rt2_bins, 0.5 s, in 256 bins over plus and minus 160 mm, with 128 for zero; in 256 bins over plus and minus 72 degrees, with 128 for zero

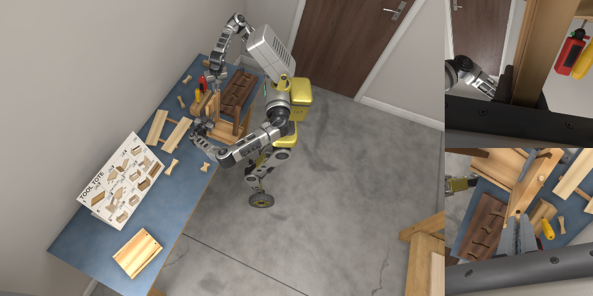R 375 -42 327, 1 1 -100, 93 37 1, 6. L 390 -3 170, -37 -93 0, 93 -37 -1, 18. Base. Camera 306 1043 1473, 1 -52 -85, -100 -6 3

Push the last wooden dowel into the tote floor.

0 127 128 111 128 128 128 254 128 128 128 128 128 128 255 128 128 128
